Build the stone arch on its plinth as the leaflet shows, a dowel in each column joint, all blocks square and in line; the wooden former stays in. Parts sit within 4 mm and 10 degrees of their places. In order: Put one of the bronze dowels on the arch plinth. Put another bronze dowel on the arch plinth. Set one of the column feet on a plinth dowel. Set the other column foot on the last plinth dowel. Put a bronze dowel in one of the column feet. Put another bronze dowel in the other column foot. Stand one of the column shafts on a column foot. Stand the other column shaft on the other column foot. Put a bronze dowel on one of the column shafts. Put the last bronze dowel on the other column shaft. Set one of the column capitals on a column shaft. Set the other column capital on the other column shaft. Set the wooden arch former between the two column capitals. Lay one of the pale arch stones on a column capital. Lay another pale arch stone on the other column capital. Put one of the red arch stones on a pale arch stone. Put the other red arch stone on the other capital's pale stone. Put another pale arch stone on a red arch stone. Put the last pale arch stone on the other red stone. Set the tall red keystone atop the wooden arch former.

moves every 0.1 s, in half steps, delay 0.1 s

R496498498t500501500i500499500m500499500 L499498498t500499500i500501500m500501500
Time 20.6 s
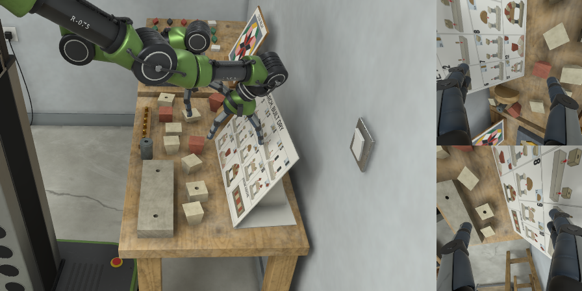C538 R523699516500600500600500498126t500425646i512574647m488574647e466619478 L504699555548588499412548501126t500575645i512426647m488426647e406653557

R495498494496508501500t500509500i500491500m500491500 L495500497497492500500t500491500i500509500m500509500
R496496488490522500500t500512500i500488500m500488500 L491500492493478501500t500488500i500512500m500512500
R493492478478542502500t500511500i500489500m500489500 L483502485486458501500t500489500i500511500m500511500
R490488467468562502500t500510499i500490499m500490499 L475504479478436505500t500489500i500511500m500511500
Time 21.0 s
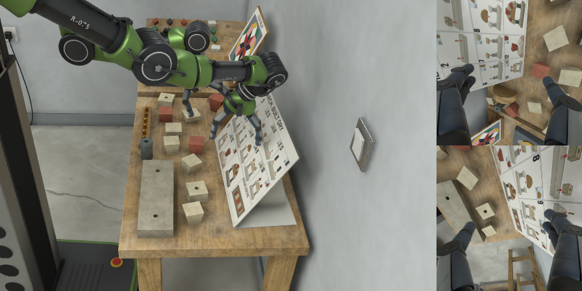C538 R523699514499600495599500490109t500436646i512562647m488562647e466620478 L503699555548588501413548492110t500564646i512437647m488437647e405653557

R492486451462580504500t500511500i500489500m500489500 L469506474473420508500t500489500i500511500m500511500
R497486428462592504500t500511500i500489500m500489500 L464506470470410514500t500489500i500511500m500511500
R515488399472592499500t500512500i500488500m500488500 L462506468469406519500t500489500i500511500m500511500
R534492369485586497500t500511500i500489500m500489500 L462504468469406522500t500489500i500511500m500511500
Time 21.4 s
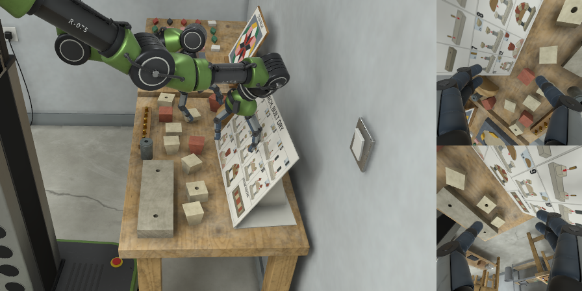C538 R522697507493598480589497454087t500447646i512552647m488552647e465621476 L499700551543590507421541455088t500553646i512448647m488448647e403653557

R556500351503560488500t500500499i500500499m500500499 L464504470471404525500t500489500i500511500m500511500
R572508342520526480500t500508500i500494500m500494500 L464504470471404528500t500489500i500512500m500512500
R582518352531488468500t500504500i500496500m500496500 L465504472474406531500t500489500i500512500m500512500
R587524368536456462500t500509500i500493500m500493500 L466504473475408533500t500488500i500512500m500512500
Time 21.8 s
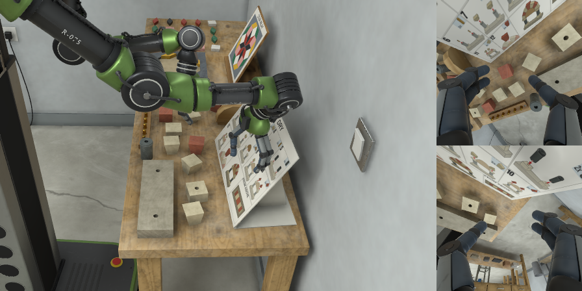C538 R533698482496599486571493430070t500456646i512543647m488543647e464627460 L493701546523597510455520413059t500539646i512463647m488463647e401653557

R575524395530444461500t500519497i500485498m500485498 L470502478478420530500t500488500i500512500m500512500
R561520422523446464500t500506500i500495500m500495500 L475502481483436526500t500487500i500513500m500513500
R540514451513462474500t500496500i500502500m500502500 L483500488486458518500t500487500i500513500m500513500
R520508474506476485500 L489500493493476511500t500495499i500504499m500504499
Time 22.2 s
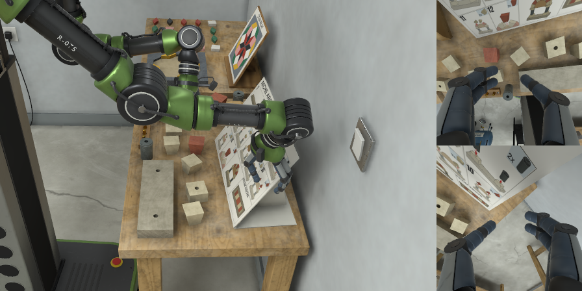C538 R544702470514599501585488448049t500468645i512534646m488534646e466627453 L489702543507600507487507401034t500526646i512475647m488475647e401653557

Lt500487495i500510497m500510497
R502498496500496497500 Lt500496499i500503499m500503499
R499498498 Lt500488496i500510497m500510497
Lt500502502i500500501m500500501
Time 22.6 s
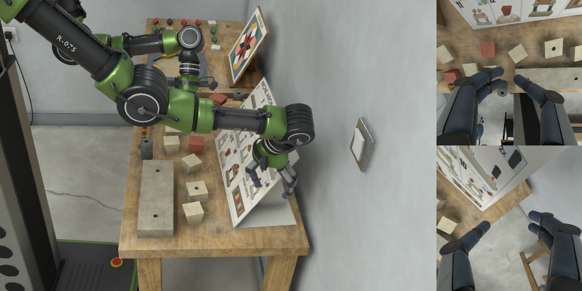C538 R546702467519598504588485454064t500459645i512540646m488540646e466627451 L488702543503600505494505400014t500515644i512484645m488484645e401653557

Lt500496499i500504499m500504499
Lt500490496i500509498m500509498
Lt500504502i500498502m500498502
R496496501 L497498500
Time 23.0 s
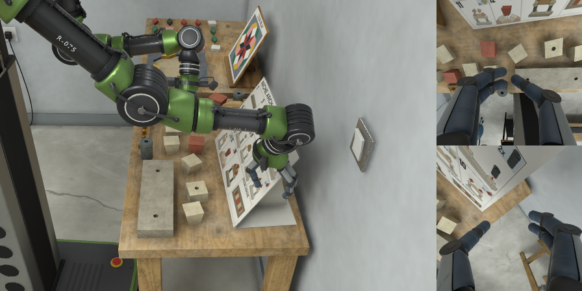C538 R546702467519598504588485454065t500459645i512540646m488540646e466627451 L488702543503600505493505400001t500508642i512490644m488490644e401653557

Li500493502m500493502
hold
hold
Li500499500m500499500
hold
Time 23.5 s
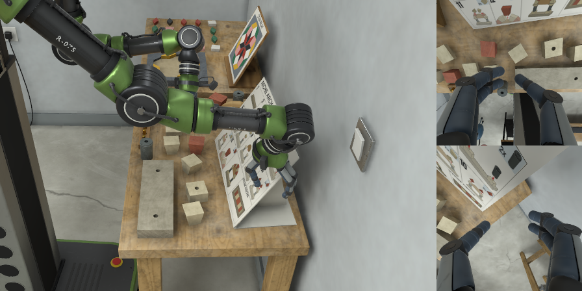C538 R546702467519598504588485454065t500458645i512540646m488540646e466627451 L488702543503600505493505400018t500518646i512483646m488483646e401653557

hold
B499501499
B495504494
B488510485
B480518475
B472526465
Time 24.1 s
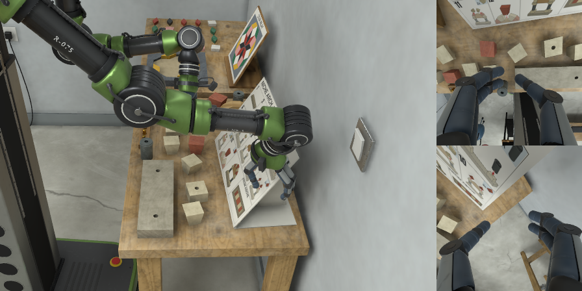C538 R542703465518598503586486452065t500459645i512540646m488540646e459628452 L487702542503600505491505401018t500518646i512483646m488483646e398653560

R489494506 B465532456
B460538448
B455543442
B452546437
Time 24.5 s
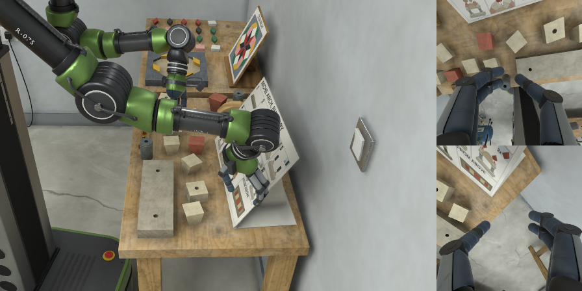C538 R520702459519598501579485441065t500458645i512540646m488540646e436628457 L476702543504600504478505403018t500518646i512483646m488483646e391653573

B450548434
B450549433
B450549433
B452547436
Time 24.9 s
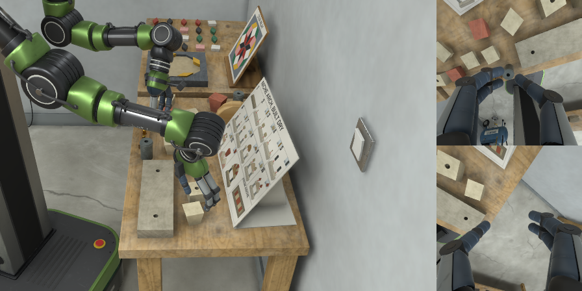C538 R494702455519598498568485428065t500458645i512540646m488540646e414627465 L464702545505600504462505408018t500518646i512483646m488483646e386653586

B454544440
B458539446
B464534453
B471527461
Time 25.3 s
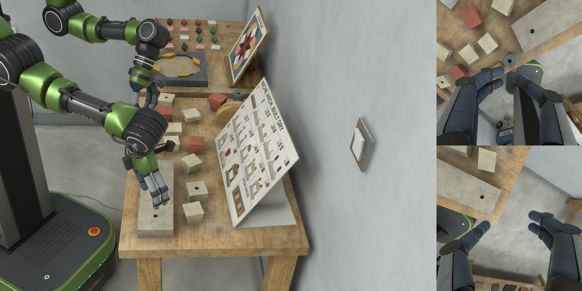C538 R463702456518598494553485417065t500458645i512540646m488540646e385627482 L451702550505600502445505417018t500518646i512483646m488483646e383653606

B477521470
B485513481
B493506492
hold
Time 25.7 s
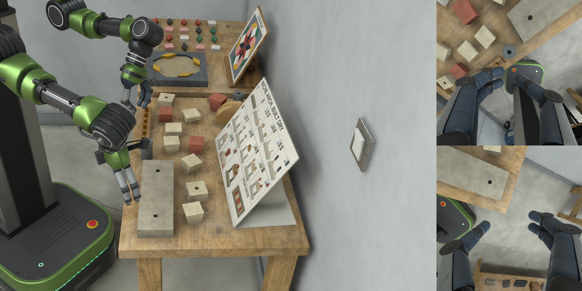C538 R452702458518598493547485413065t500458645i512540646m488540646e377627488 L447702553505600502439505421018t500518646i512483646m488483646e382653612

hold
hold
hold
hold
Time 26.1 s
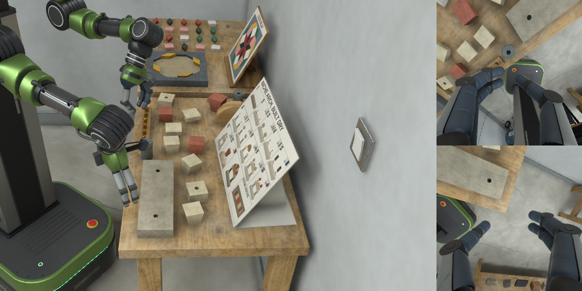C538 R452703457517598493547485413065t500458645i512540646m488540646e376627489 L447702552505600502439505421018t500518646i512483646m488483646e382653613

hold
hold
hold
hold
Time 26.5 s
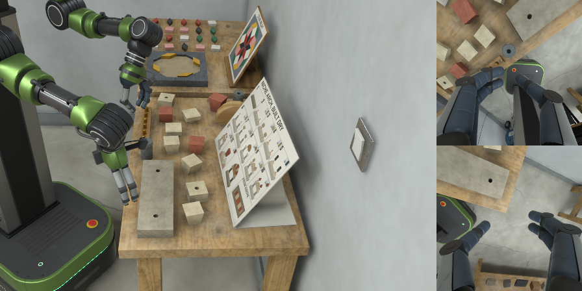C538 R451702458518598493547485413065t500458645i512540646m488540646e376627489 L446702553506600502439505421018t500518646i512483646m488483646e382653613

R497502500 L497502500
R497512502e502510499 L497512502e502514499
R497528502e502528499 L497528502e502530499
R497546502e503542498 L497548502e503548498
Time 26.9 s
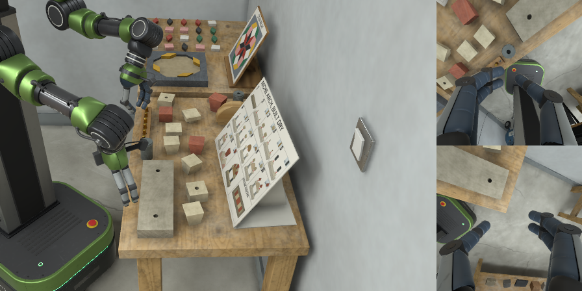C538 R451703458517598493547485413065t500458645i512540646m488540646e376629489 L446703552505600502439505421018t500518646i512483646m488483646e382655613

R498564501e506548495 L498564501e503556498
R500568500e506552495 L500568500e503558498
R498566501e505554496 L500566500e502560499
R498560501e503556498 L498560501e502560499
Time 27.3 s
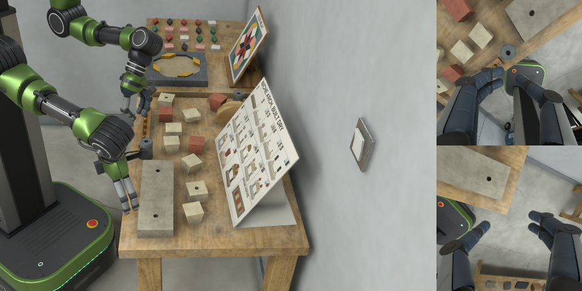C538 R452713458517598493547485413065t500458645i512540646m488540646e377637489 L446712552505600502439505421018t500518646i512483646m488483646e382663613

R497556502e502558499 L498558501e502560499
R497556502e502556499 L497556502e502560499
R497556502e503556498 L498558501e503560498
R498550501e502558499 L498552501e503560498
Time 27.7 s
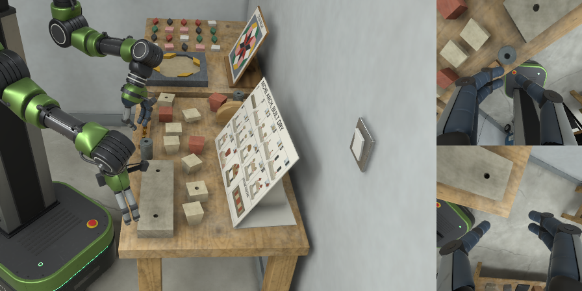C538 R451722458518598493547485413065t500458645i512540646m488540646e377646489 L446722552506600502439505421018t500518646i512483646m488483646e382672613

R498536501e500552500 L497538500e503552498
hold
hold
L498502501
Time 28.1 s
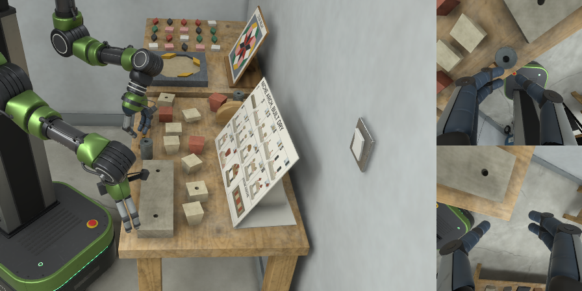C538 R452728458517598493547485413065t500458645i512540646m488540646e376653489 L446727552505600502439505421018t500518646i512483646m488483646e382679613

hold
hold
R497500500
hold
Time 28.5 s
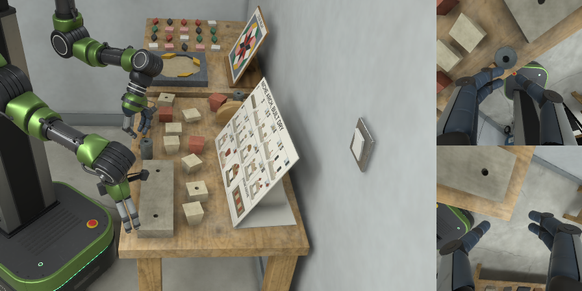C538 R451728458517598493547485413065t500458645i512540646m488540646e376653489 L446728552505600502439505421018t500518646i512483646m488483646e382679613

R491506502 L499498508500494503500
R475520507501502504500 L497498528498482507500
R453542514500504510500 L499502554497464510500
R426566523501508517500 L503516579496444508500
R404586530502510522500 L507530583497438505500
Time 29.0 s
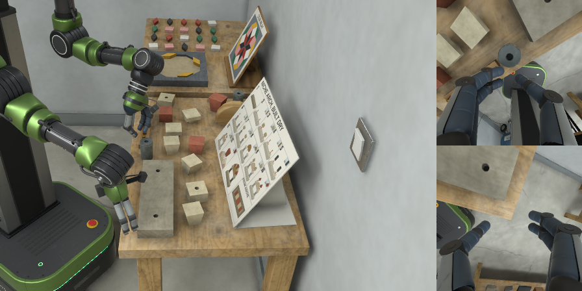C538 R449730458516599493546486412065t500458645i512540646m488540646e375655490 L446728555503600502444503417018t500518646i512483646m488483646e380679614

R388600535500510523500 L506542566497448502500
R380606536500512523500 L505540542497466500500
R380608536499512521500
R391598533498512517500 L501514507502492499500
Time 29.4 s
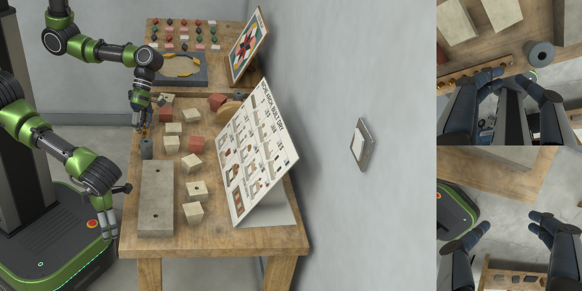C538 R433744463504600493543492410065t500458645i512540646m488540646e368661493 L447733566500600500470500405018t500518646i512483646m488483646e373678616

R410578528497508512500
R435554518497506510500 L498502501
R461530512
hold
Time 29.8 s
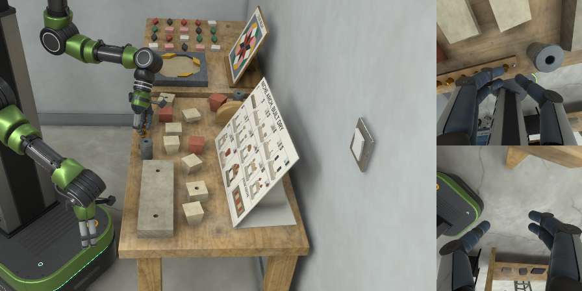C538 R418759467495600492539494408065t500458645i512540646m488540646e360667497 L448735567500600500473500404018t500518646i512483646m488483646e372678616

R492504503
hold
hold
hold
hold
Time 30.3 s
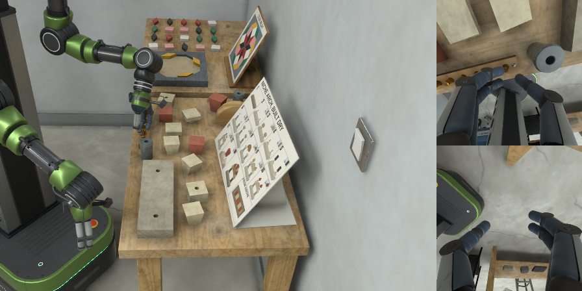C538 R416760468494599491538494408065t500458645i512540646m488540646e359667497 L448735567500600501473500404018t500518646i512483646m488483646e372678616

hold
L498520504t500498499i500501500m500501500
L498538507499500498500t500496499i500502500m500502500
L499554508t500498499i500501500m500501500
L499554506t500497499i500502499m500502499
L498540504t500500501i500501500m500501500
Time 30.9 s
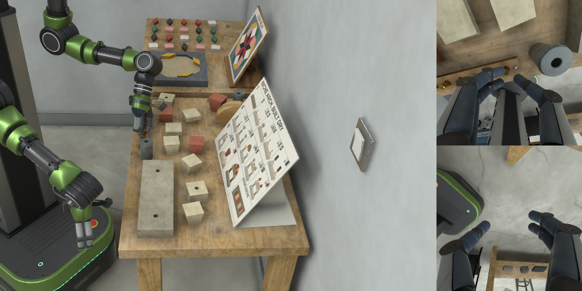C538 R416760468494599491538494408065t500458645i512540646m488540646e359667497 L448739568500600500473500404014t500515645i512484646m488484646e372678616

Lt500499500i500502500m500502500
Lt500499500i500501500m500501500
Lt500501500i500500501m500500501
hold
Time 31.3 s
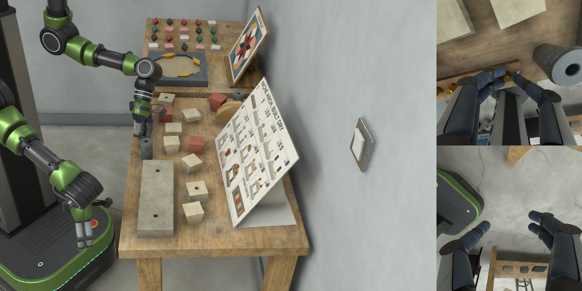C538 R416760468494599491538494408065t500458645i512540646m488540646e359667497 L448744568501600500473500404011t500514645i512486646m488486646e372678616

Lt500497501i500504501m500504501
Li500505500m500505500
Lt500496500i500506499m500506499
Lt500495500i500506500m500506500
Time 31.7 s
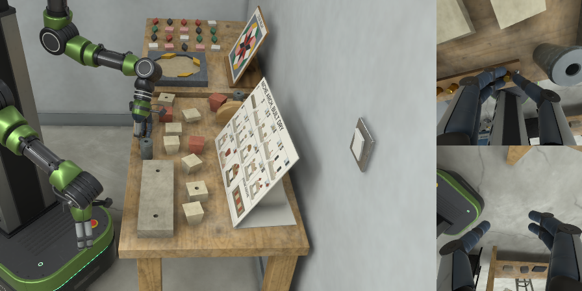C538 R416760468494599491538494408065t500458645i512540646m488540646e359667497 L448744568501600500473500404008t500513646i512488647m488488647e372678616

Lt500494500i500506500m500505500
Lt500499500i500501500m500501500
Lt500497498i500503498m500502498
Li500502498
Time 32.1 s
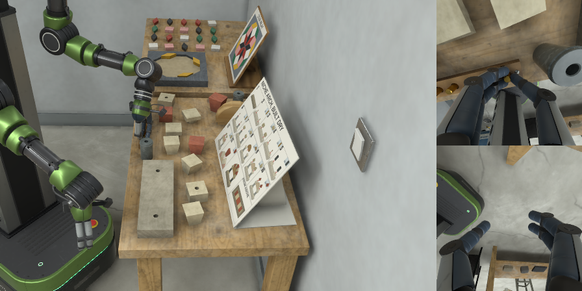C538 R416760468494599491538494408065t500458645i512540646m488540646e359667497 L448744568501600500473500404002t500510646i512491648m488492647e372678616

Lt500494498i500505498m500505498
hold
hold
L500478500
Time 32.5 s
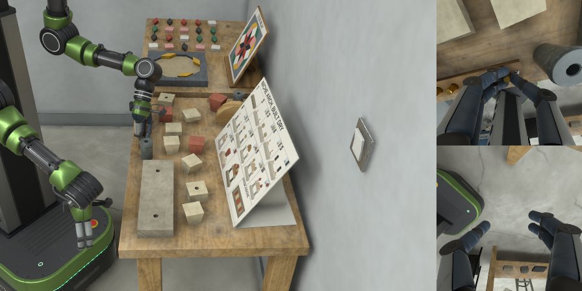C538 R416760468494599491538494408065t500458645i512540646m488540646e359667497 L448744568501600500473500404000t500509646i512491647m488493646e372678616

L500454497501500502500
L509418483510498513500
L520392461519496524500
L533382426525492529500
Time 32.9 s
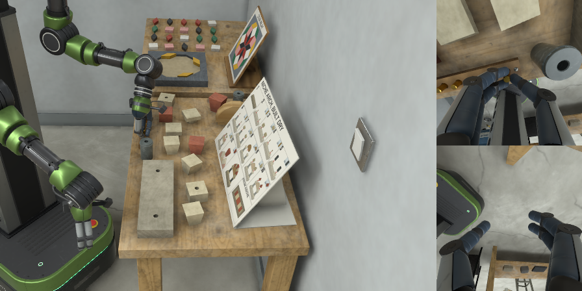C538 R416760468494599491538494408065t500458645i512540646m488540646e359667497 L448737567498600502473501404000t500509646i512491647m488493646e376678615

L540390392527490527500
L541418361522488521500
L539444339513486513500
L535470328505484506500
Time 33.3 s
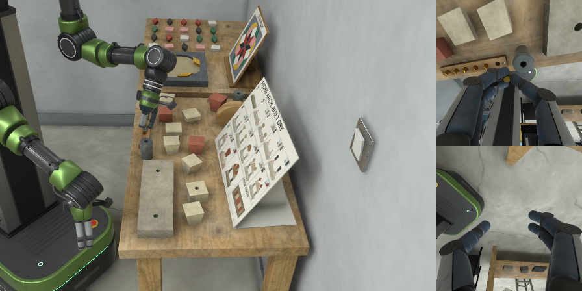C538 R417760468494599491538494408065t500458645i512540646m488540646e359667497 L454722551484598514478511403000t500509646i512491647m488493646e396678603

L533488322499484498500
L532500317495484494500
L532506317493484491500
L532512317490482487500
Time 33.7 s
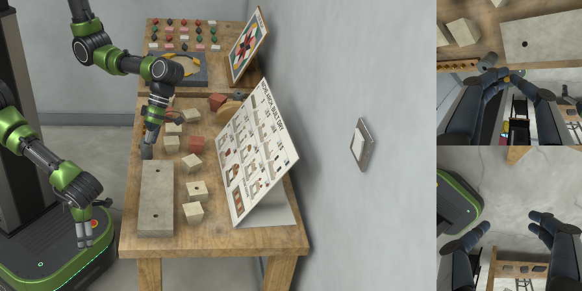C538 R416760468494599491538494408065t500458645i512540646m488540646e359667498 L460720524482597514486512402000t500509646i512491647m488493646e409673589

L530516318488480484500
L530522321485480481500
L528528325484478477500
L526538342483478475500
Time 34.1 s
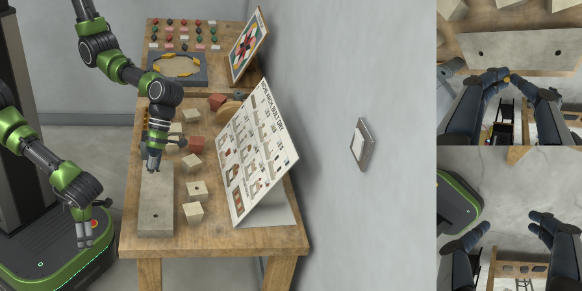C538 R416760468494599491538494408065t500458645i512540646m488540646e359667498 L465723496488599508496508400000t500509646i512491647m488493646e416664573

L521546369486480476500
L513552413488486481500
L508552455
L503540485
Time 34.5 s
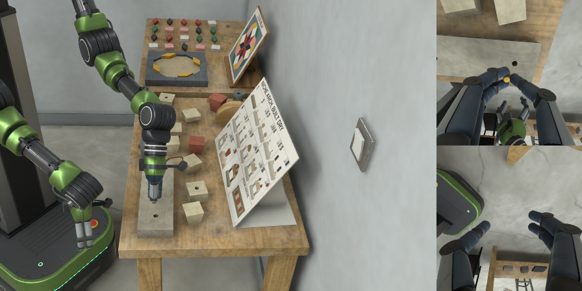C538 R416760468494599491538494408065t500458645i512540646m488540646e359667498 L468729476498600502506502400000t500509646i512491647m488493646e419657562

hold
hold
hold
hold
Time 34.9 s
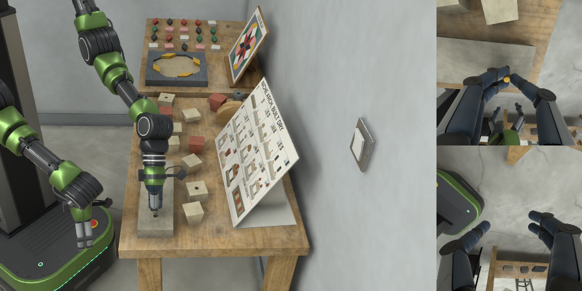C538 R416760468494599491538494408065t500458645i512540646m488540646e359667498 L468733475500600500507500400000t500509646i512491647m488493646e419656561

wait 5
L500496503
hold
hold
L498498504
hold
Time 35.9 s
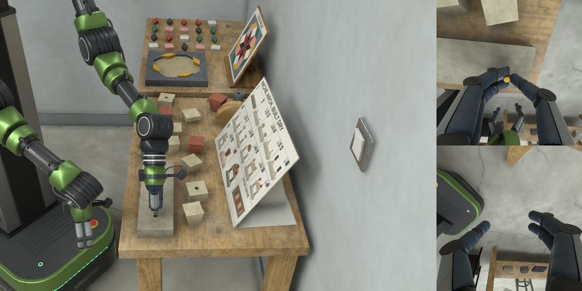C538 R416760468494599491538494408065t500458645i512540646m488540646e359667498 L469734475500600500507500400000t500509646i512491647m488493646e419656561

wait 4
L500500503
L500504503
L498508501
L497512502
